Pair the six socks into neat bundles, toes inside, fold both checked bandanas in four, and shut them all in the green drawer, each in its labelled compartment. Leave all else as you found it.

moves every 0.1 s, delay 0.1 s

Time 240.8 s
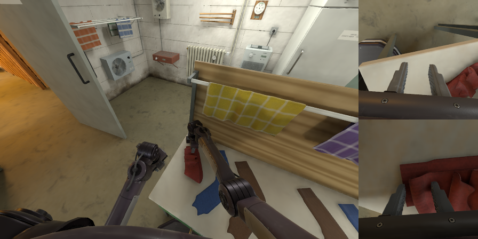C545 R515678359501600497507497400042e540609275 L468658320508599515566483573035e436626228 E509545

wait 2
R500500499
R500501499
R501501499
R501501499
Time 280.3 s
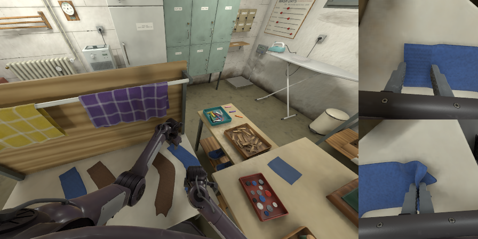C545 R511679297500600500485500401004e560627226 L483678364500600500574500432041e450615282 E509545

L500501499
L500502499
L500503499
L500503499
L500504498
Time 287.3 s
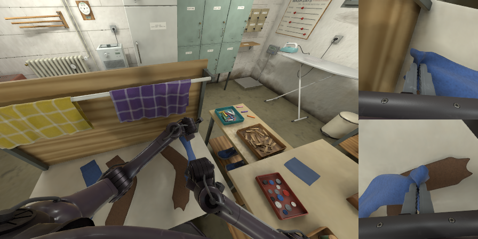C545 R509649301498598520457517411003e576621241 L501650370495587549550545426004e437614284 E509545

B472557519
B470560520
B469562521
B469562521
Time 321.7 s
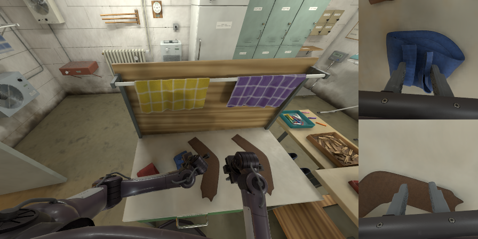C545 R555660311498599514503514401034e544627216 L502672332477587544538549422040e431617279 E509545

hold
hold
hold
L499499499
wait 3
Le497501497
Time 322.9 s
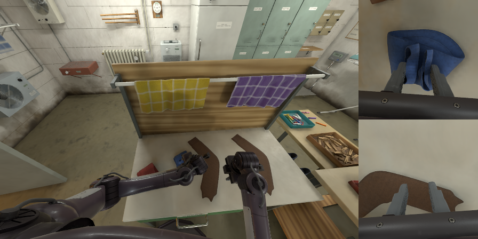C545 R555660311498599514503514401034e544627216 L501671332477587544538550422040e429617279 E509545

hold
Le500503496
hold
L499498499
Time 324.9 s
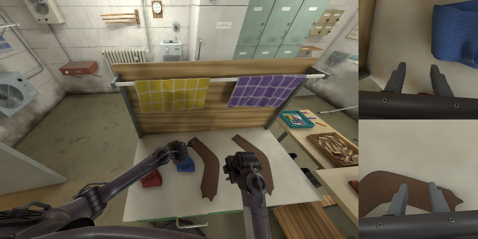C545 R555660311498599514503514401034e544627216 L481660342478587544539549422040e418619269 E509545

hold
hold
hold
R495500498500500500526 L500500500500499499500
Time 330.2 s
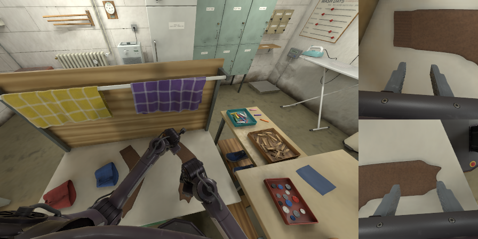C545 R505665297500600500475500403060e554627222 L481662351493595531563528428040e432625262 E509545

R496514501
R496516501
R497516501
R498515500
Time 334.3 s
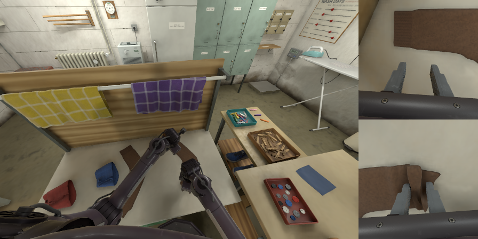C545 R505680304499600500475500403020e551628226 L481662351494595531563528428040e433625262 E509545

R501502498500500499493
hold
R501502498500500500496
hold
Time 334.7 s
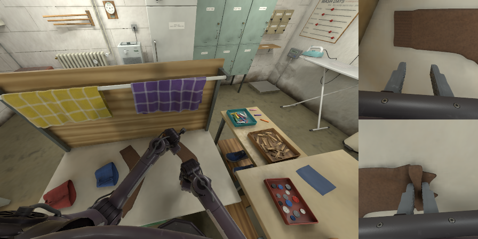C545 R505680304500600501475501403008e552628226 L481662351494595531563528428040e432625262 E509545

R501502498499500500497
hold
hold
L500500501499500500500
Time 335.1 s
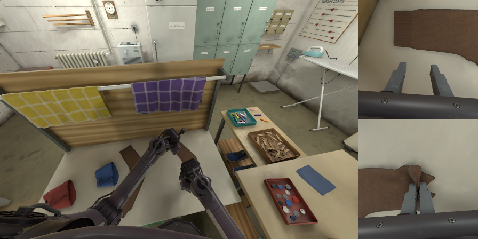C545 R505680304500600500474500403005e551628226 L481662351494595531563528428040e432625262 E509545

R501501497500500500497 L501501504498500500500
R502500496500499500504 L502503508497500499500
R502499495 L502504511495500499500
R501499494 L503505514494500499500
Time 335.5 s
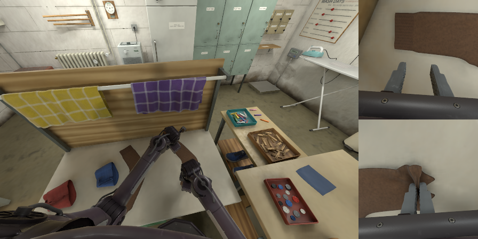C545 R506679303500600500475500403005e552628225 L481664353494596527564524427040e435624263 E509545

R501498494 L504506516493499499500
R501498493 L505507516492499498500
R500499493 L505506516492500498500
R500500493 L504505514493501499500
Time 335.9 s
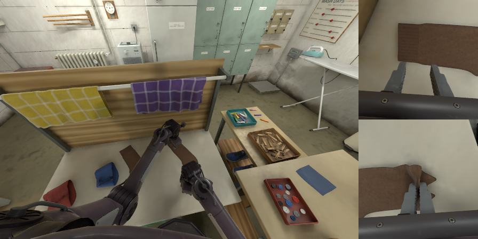C545 R506679301500600500475500403005e553627223 L483667361497599515565514425040e444622271 E509545

R500500494 L504504512495500499500
L503503507496500499500
R500499497 L501501504498500499500
L501500501
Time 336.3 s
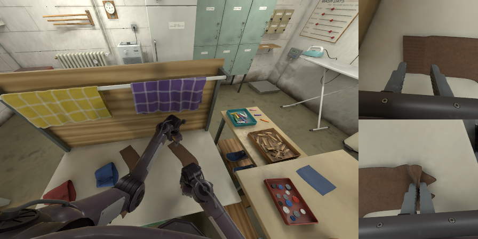C545 R506679299500600500475500403005e554627222 L484669365498600507564507424040e450617278 E509545

L500499500500500500500
hold
hold
hold
hold
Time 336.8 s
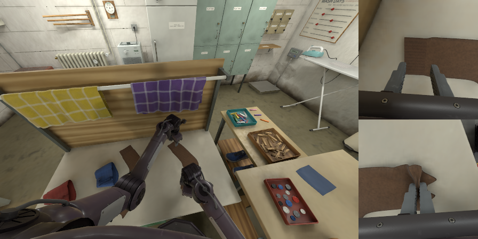C545 R506679299500600500475500403005e554627222 L484669366498600507564506424040e450617279 E509545

hold
L499500499
R499500499
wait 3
L500501500499499500500
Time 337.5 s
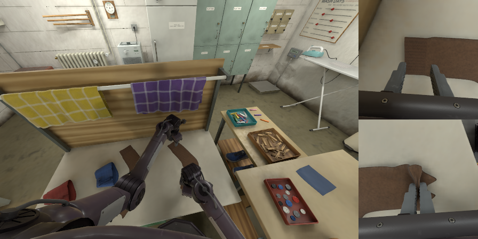C545 R506679299500600500475500403005e554627222 L484669366498600507564506424040e450617279 E509545

L500503501
L500506502498499499500
L500509502496498499500
L500511502496498499500
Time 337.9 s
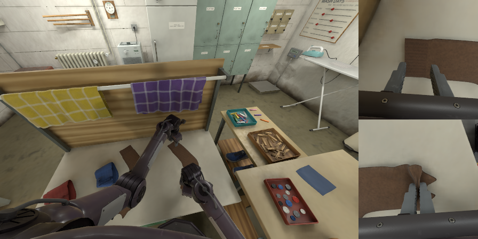C545 R506679299500600500475500403005e554627222 L484671367499600504566503425040e451616281 E509545

L499513502497499499500
L499511501
L500509499
L500506499
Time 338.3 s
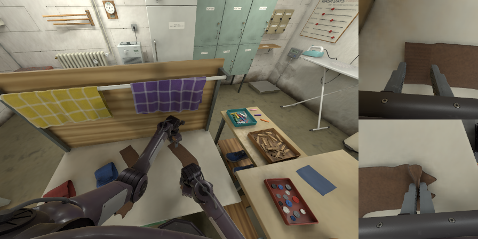C545 R506679298500600500475500403005e554627222 L484677368500600500567500426040e452613284 E509545

L500503499
L500501499
hold
hold
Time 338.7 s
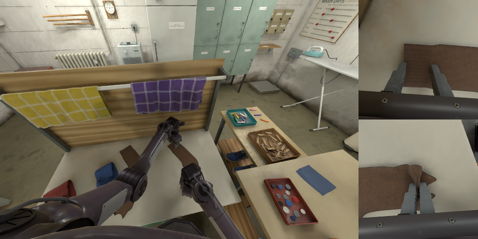C545 R506679299500600500475500403005e554627222 L484679368500600500567500426040e452613284 E509545

hold
L500500499
L500502499
L499502499
L499502499
L500503499
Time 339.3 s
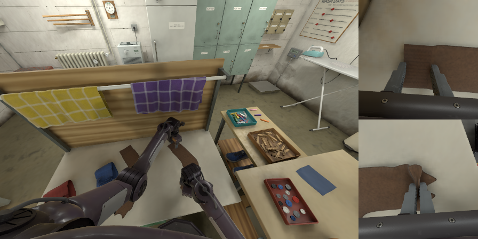C545 R506679299500600500475500403005e554627222 L484679368500600500567500426040e452613284 E509545

L500503499
hold
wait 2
L500503498500499500493
L500503497
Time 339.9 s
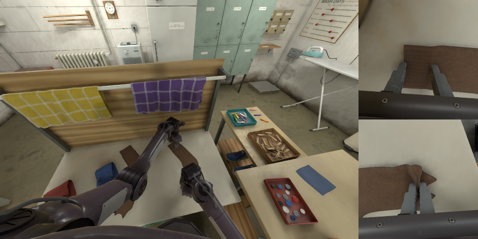C545 R506679299500600500475500403005e554627222 L484679369500600500567500426040e452613285 E509545

L501503496
L502503495499501500493
L502503494499501500493
L502503494500500500493
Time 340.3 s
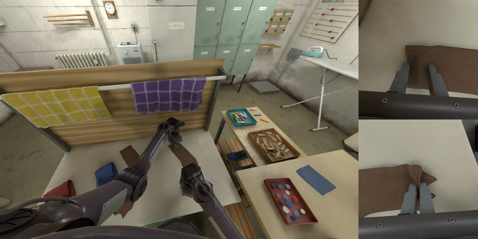C545 R506679299500600500475500403005e554627222 L485679368500600500567500426030e452613284 E509545

L502503495500500500493
L502504495499500500493
L502504495499500500493
L502504494499500500494
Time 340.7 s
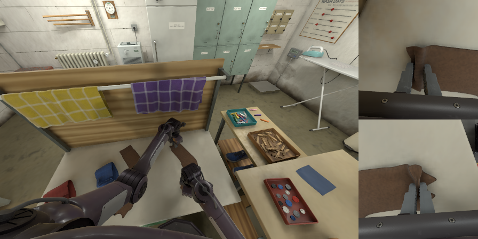C545 R506679299500600500475500403005e554627222 L485679367500600501567500426016e452614284 E509545

L503504494499500500495
L503504494
L502504494500500500497
hold
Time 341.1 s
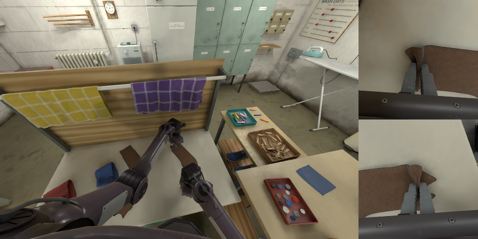C545 R506679299500600500475500403005e554627222 L486679366500600500567500426007e452614283 E509545

hold
hold
L500503497499500500497
hold
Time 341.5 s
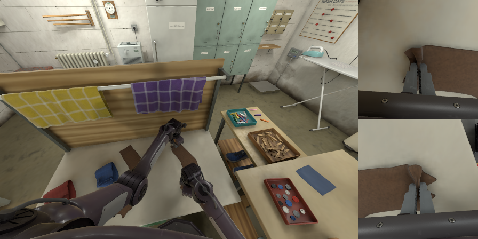C545 R506679299500600500475500403005e554627222 L487679366500600501567501426004e452615282 E509545

hold
R500496500 L500501497501500500504
R500493501501500500500 L500497497503500501500
R500488502503500500500 L500490498505500502500
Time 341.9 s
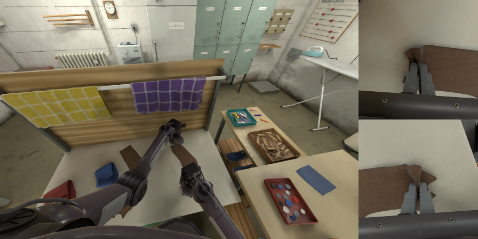C545 R506679299500600500475500403005e554627222 L487679365500600501567501426003e452615282 E509545

R501483502503501500500 L501483499508500502500
R502479502504501500500 L502478500510500502500
R502476502504500501500 L502476500511500502500
R504475503504499501500 L503476501512500502500
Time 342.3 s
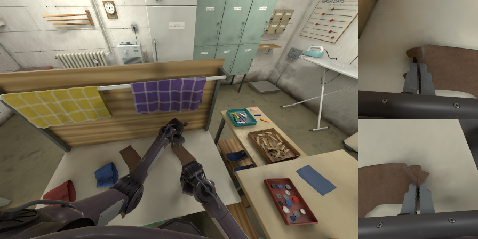C545 R506672300500600505474504404005e556627223 L487673365497599513567511427003e448618277 E509545

R506476504504500501500 L505476502511500502500
R508477504505500501500 L507476502510500502500
R509477503505499500500 L508476503510499502500
R509477503505499500500 L507476502511499502500
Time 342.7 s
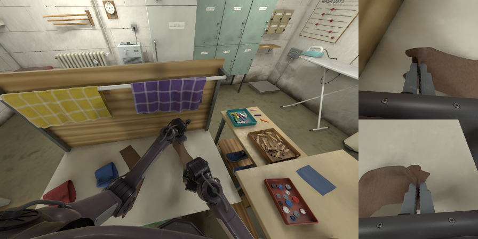C545 R509660302498599512475511404005e559627222 L490661366493595531567527430004e442619276 E509545

R509477503505500501500 L507476502511500502500
R508479503504500501500 L506479501509500501500
R507482502503500500500 L506482501507499501500
R505487502502500500500e497500500 L504487501505499501500
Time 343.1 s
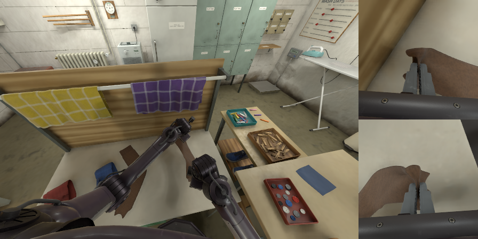C545 R513650304496598519475517405005e561627222 L493652368491589544566539436004e436618279 E509545

R503492501e496501499 L502491501504500501500
R501496500501500500500e498501500 L501495500
R500499499 L500498499
hold
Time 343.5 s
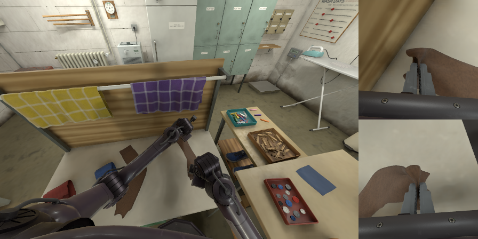C545 R514647305496598520475519405005e561627222 L494649368490587548566542438004e434616281 E509545

hold
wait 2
B499502500
B497508500
B494519500
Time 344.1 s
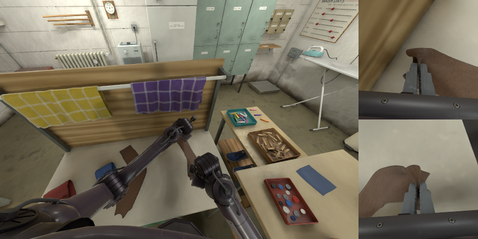C545 R514648304496598520475519405005e561627222 L493649368489587548566542438004e434616281 E509545

B490530500
B485541501
B482549501
B481555501
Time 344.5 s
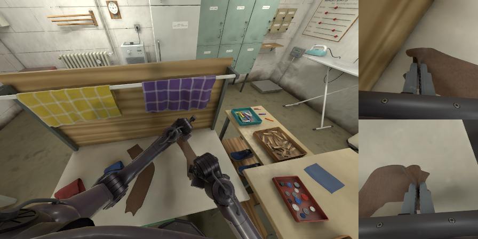C545 R513648304496598520475519405005e563627222 L493649368489587548566542438004e435616281 E509545

B480558500
B479560500
B479559500
B480556501
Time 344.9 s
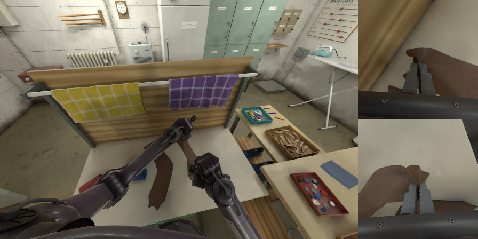C545 R514648305496598520475519405005e561627222 L494649368490587548566542438004e434616281 E509545

B482550501
B485542501
B488533500
B492523500
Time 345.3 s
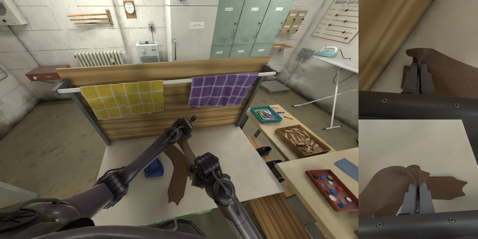C545 R515647305497598520475519405005e564627223 L494649368490587548566542438004e438616282 E509545

B496512500
hold
hold
hold
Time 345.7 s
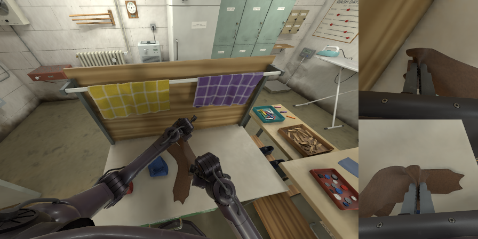C545 R515648305497598520475519405005e562627222 L495649368490587548566542438004e435616281 E509545

hold
hold
hold
hold
